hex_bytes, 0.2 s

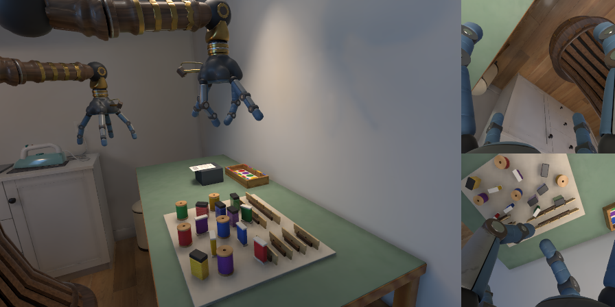R -28 70 712, 0 100 0, 75 0 66, 18, tips 0 -20 178, 146 0 158, 0 17 178, -146 0 158. L -557 156 1054, 0 100 0, 33 0 -94, 195, tips 0 110 179, 110 0 179, 0 -110 179, -110 0 179. Base. Camera 409, -1 24 97, 100 5 0

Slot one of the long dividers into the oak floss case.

800800800800800800EEB80080B81381A8007DA80084F81F7E68007DA800800800800800800000800800800800800800800800800800800800800800800
